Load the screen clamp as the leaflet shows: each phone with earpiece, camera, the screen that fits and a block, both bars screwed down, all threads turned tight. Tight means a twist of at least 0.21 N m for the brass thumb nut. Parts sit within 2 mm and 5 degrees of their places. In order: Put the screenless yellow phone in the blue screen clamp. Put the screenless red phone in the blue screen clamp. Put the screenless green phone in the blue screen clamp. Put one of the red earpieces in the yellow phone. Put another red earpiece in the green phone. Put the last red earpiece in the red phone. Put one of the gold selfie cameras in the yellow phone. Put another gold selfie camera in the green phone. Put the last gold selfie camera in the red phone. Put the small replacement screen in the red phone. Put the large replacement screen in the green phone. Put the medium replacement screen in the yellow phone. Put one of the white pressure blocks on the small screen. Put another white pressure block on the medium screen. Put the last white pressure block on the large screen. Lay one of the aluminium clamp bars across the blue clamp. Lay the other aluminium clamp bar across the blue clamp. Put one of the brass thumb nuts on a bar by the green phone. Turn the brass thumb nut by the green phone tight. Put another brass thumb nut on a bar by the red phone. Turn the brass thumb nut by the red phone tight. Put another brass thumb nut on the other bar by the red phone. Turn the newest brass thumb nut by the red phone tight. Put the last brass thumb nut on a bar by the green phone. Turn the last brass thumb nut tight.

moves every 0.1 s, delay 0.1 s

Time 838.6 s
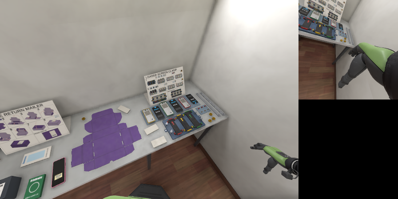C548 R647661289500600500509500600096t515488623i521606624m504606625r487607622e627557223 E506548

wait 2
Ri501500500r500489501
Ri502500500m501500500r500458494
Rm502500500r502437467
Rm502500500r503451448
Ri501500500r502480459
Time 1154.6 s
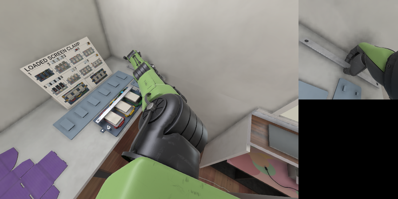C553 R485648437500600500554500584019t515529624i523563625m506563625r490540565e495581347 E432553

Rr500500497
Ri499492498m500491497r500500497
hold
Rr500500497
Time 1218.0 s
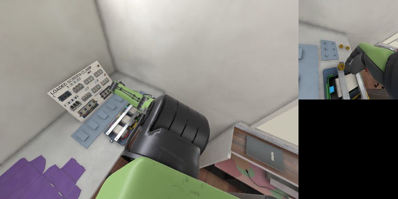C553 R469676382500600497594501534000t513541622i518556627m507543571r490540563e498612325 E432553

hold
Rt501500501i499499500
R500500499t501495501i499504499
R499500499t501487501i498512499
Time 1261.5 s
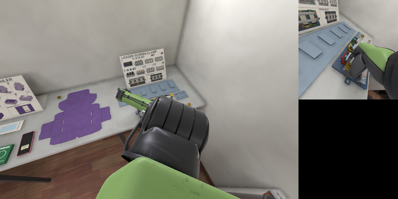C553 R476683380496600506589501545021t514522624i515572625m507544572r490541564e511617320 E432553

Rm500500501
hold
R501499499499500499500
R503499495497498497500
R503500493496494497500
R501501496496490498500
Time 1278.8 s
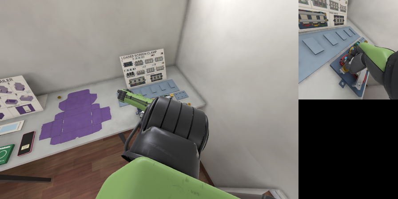C553 R478682379499600502579499561000t518547619i525553623m507544566r490542558e516617320 E432553

Rt502517492
Rt506516492i501478487m500500499
Rt507516491m500500499r500500499
Rt507516490i504477487
R501499496t508517489i504476486m500500499
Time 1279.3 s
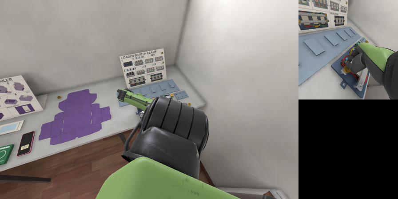C553 R477682380499600503579499561000t510551618i518553623m507545564r490543557e516616320 E432553

R501493496t505490506i498509503m499499510r500498509e500493499
R500499499500500500500t505489507e500500500
Rt504492505m500500508
Rt502499502i499500500
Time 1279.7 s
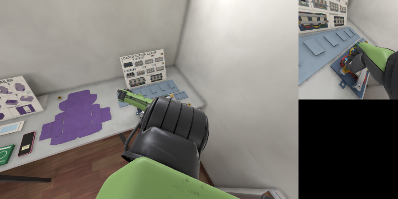C552 R477681381499600503580499561000t513544622i516560625m506543573r490540565e516616321 E432553

Rt503509497i502484495m500500499r500500499
Rt504522489i505471487m500500497r500500497
R501502501t507530482i507467481m500500497
R502497501i506470482m500500497r500500497e501495500
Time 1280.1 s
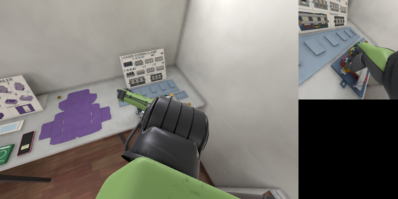C553 R477681380498600503579499561000t512547622i517554624m506544572r490541563e516616321 E432553

R501488501t508528484m500500497r500500497e501487500
R500479500t505495504i499501502m500500504r500500504e501480500
R500476499e501477500
R501480499i499498501m500500504r500500504e500480500
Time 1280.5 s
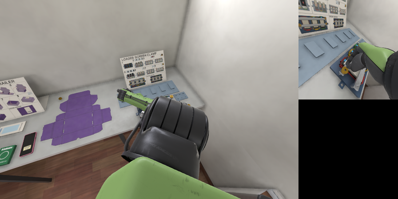C553 R477681380499600503579499561000t512545623i517555625m506543572r490540564e516618320 E432553

R501489500t503505498i501493498e500488500
Rt504521491i504479491m500500497r500500498
Rt505531484i506470483r500500497
R499500500t504522490i504479490m500500497r500500497
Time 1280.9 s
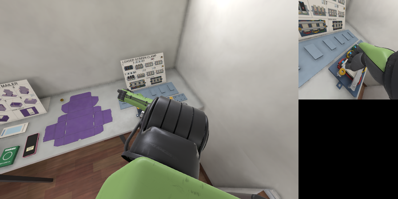C553 R477682380499600503579499561000t513544624i516552625m506544573r490541565e516616320 E432553

Rt504512495i503489495m500500497r500500497
Rt504504498i501497499m500500497r500500497
Rt503499499i500500499m500500499r500500499
Rt501488501i498509501m500500502r500500502
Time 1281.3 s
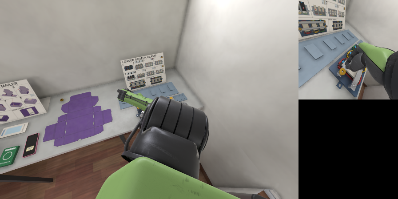C553 R477682380499600503579499561000t513544623i518553626m506544569r490541561e516616320 E432553

Rt501478501i499519501m500500505r500500505
Rt501479501i498519501
Rm500500503
Ri499504499
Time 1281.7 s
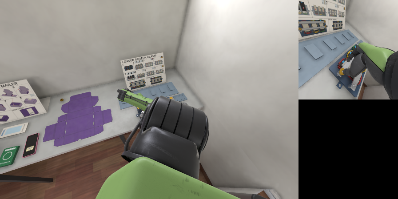C553 R477682380499600503579499561020t514523625i516572626m506544574r490540565e516616320 E432553

hold
Ri499500500
Rt500501500i499499500
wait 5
R499500500
hold
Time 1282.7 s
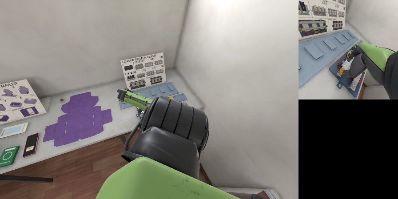C553 R477682380499600503579499561022t515521624i515573626m506544574r490541566e516616320 E432553

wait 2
R500499500
R500497500
R500494500e500494500
R500495500
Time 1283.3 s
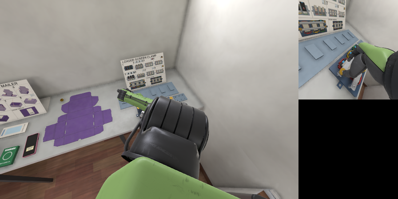C553 R477681380499600503579499561022t515521624i515573626m506544574r490541566e516616320 E432553

hold
hold
hold
R502500501
R510503506502498500500t500498500i500501500
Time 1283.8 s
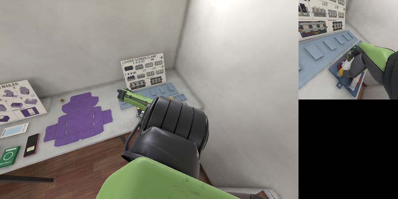C553 R477682380499600503579499561022t515521624i515573626m506544574r490541566e516616320 E432553

R521507513504495499500
R533510519505492498500
R542511523506490498500
R546509525506489497500
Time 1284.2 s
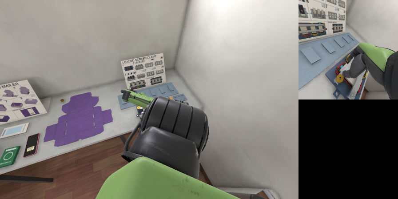C553 R485684385500600507575495565024t515519624i515574626m506544574r490541566e522615321 E432553

R547507526506489497500
R547504525506488497500
R548501524505488496500
R549499523504488496500
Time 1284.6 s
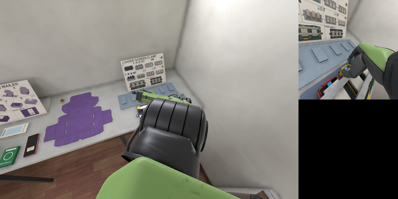C553 R504687396502599516564486576025t515519624i515574626m506544574r490541566e535609324 E432553

R549497522503487496500
R550495520502487495500
R551493519501487495500
R551493516500487495500
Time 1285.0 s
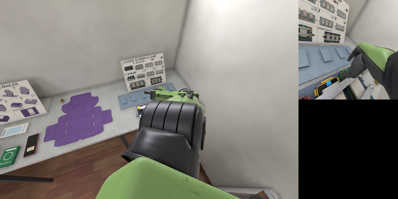C553 R524687406505598521547479585025t515519624i515574626m506544574r490541566e546601326 E432553

R552494512499487496500
R553496506497488496500
R554499500495489497500
R552503492494491498500
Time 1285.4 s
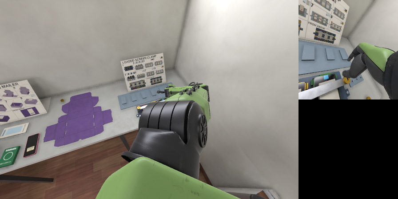C553 R546685411507598521530478593025t515519624i515574626m506544574r490541566e554592328 E432553

R551506485493493500500
R548509479493496501500
R545512474493498502500
R542514470493499503500
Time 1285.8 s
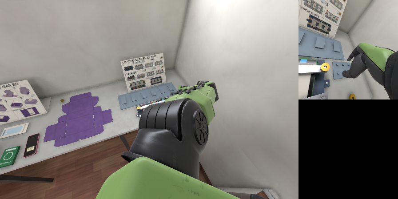C553 R567687405506599513519486597025t515519624i515574626m506544574r490541566e560589326 E432553

R539513468493499503500
R532511470494500503500
R524508476496500503500
R515505483497501502500
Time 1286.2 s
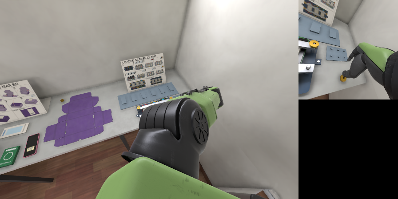C553 R582692393502600503518497598025t515519624i515574626m506544574r490541566e564592320 E432553

R509503489
R504501495499500500500
R501500498
hold
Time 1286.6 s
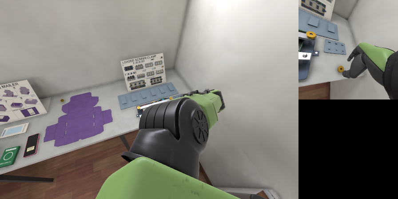C553 R587694388500600500519500598025t515519624i515574626m506544574r490541566e565593318 E432553

hold
hold
R500505500e499505500
R500513500e499514500
R500522500e498523499
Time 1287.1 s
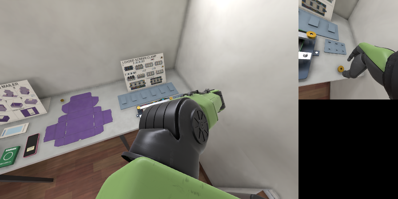C553 R587694388500600500519500598025t515519624i515574626m506544574r490541566e565593318 E432553

R500525501e497527500
R500525500e498526500
R500521500e502520501
R500513500e503512501
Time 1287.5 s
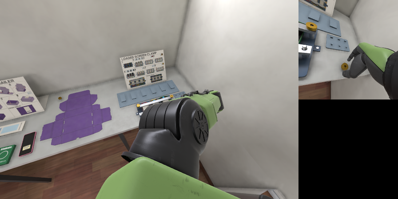C553 R587695388500600500519500598025t515519624i515574626m506544574r490541566e564594318 E432553

hold
hold
hold
hold
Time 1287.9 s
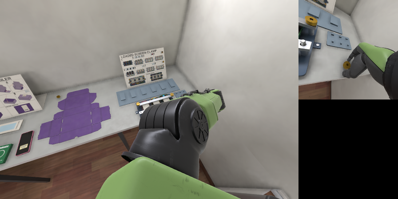C553 R587694388500600500519500598025t515519624i515574626m506544574r490541566e565592318 E432553

hold
Rt500508500i500494500
Rt500511500
Rt500505500i500494500
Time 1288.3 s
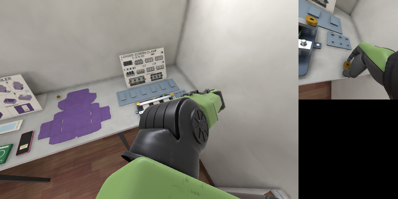C553 R587694388500600500519500598019t515523624i515571626m506544574r490541566e565593318 E432553

Rt500504500i500494500
Rt500502499i500495499
Rt501507498i501492498m500500497r500500498
Rt501510497i501490497r500500497
